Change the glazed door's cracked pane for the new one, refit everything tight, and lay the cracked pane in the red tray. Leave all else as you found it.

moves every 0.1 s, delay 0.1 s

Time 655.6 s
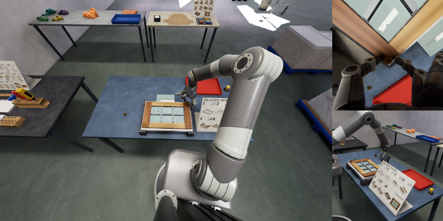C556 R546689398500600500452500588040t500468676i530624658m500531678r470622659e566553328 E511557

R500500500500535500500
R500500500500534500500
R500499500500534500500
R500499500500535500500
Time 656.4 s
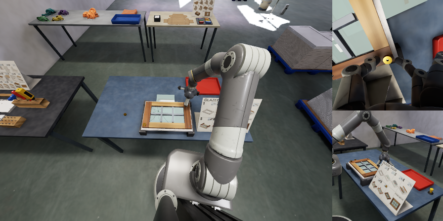C556 R546689398500600500557500582040t500468676i530624658m500531678r470622659e555550328 E511557

R500500499500534500500
R500500500500534500500
R500499500500535500500
R499499500500534500500
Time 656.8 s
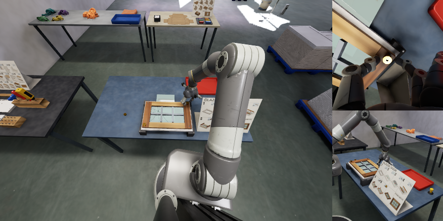C556 R546688398500600500591500541040t500468676i530624658m500531678r470622659e550549328 E511557

R500500500500532500500
R500500500500525500500
R500500500500518500500
R500500500500510500500
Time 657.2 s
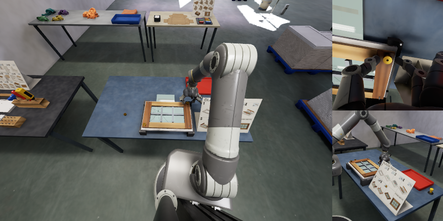C556 R546688398500600500600500502040t500468676i530624658m500531678r470622659e546549329 E511557

hold
hold
hold
R500501500500499499500
R501501500t500505500m500495500r500502498
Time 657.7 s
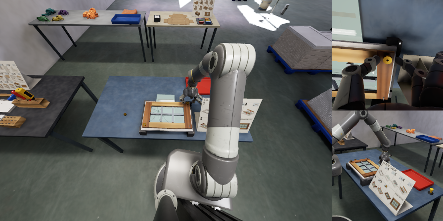C556 R546688398500600500600500499040t500468676i530624658m500531678r470622659e545549329 E511557

R501500500500499500500t500513500m500488500
Rm500488500
Rt500503499i500501499m500496499
R500500500t500506497i500498501m500492496r500501499
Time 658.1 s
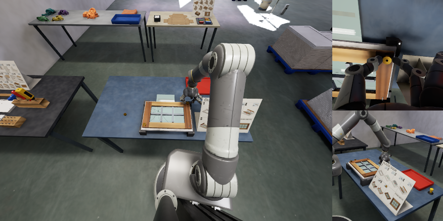C556 R546688399500600500600500500021t500476677i530624658m500521678r470621660e545549329 E511557

Rt500512495i500495504m500483493r500498502
R500500500500496500500t500516494i500492506m500478491r500494505
R500499500500477500500t500515494i500493505m500480492r500492506
R500499500500457500500t500516494i500495503m500479491r500492506
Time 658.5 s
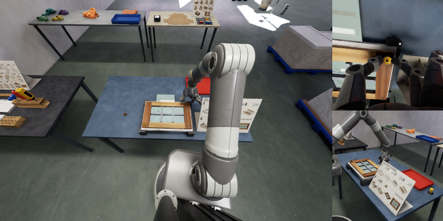C556 R546689398500600500600500508018t500477675i530613667m500519677r470617664e547549329 E511557

R501499499500448500500i500499501r500494504
R501499499500447500500i500501499r500494504
R501499500500447500500r500495503
R501499499499447500500r500494503e523504500
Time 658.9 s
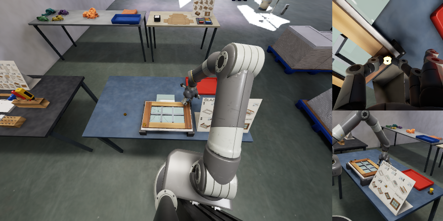C556 R546689398501600500564499577018t500478675i530606672m500519677r470609670e555550328 E511557

R501499499499447500500
R501499500499447501500m500478491r500495503
R501499499500447501500i500505497r500494503
R501499499500447500500
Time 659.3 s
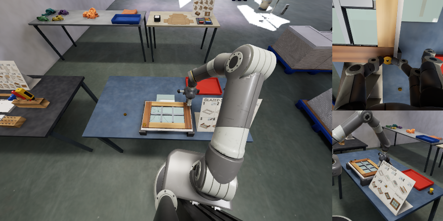C556 R546689398500600500486500599018t500478675i530603674m500519677r470603673e564552328 E511557

R501499500500447500500
R501500500499447500500r500496501
R501499500499448500500
R501499500500449500500t500512496m500482493r500498501
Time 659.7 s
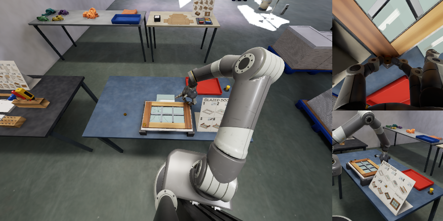C556 R546689398500600500417500556018t500478675i530608671m500519677r470596676e571555328 E511557

R501499500500450500500t500505499m500493498r500501500
R501499500500453500500t500499500m500501500r500502499e515508500
R501500500500485500500t500498500m500501500
R500500500500526500500t500497500m500502500
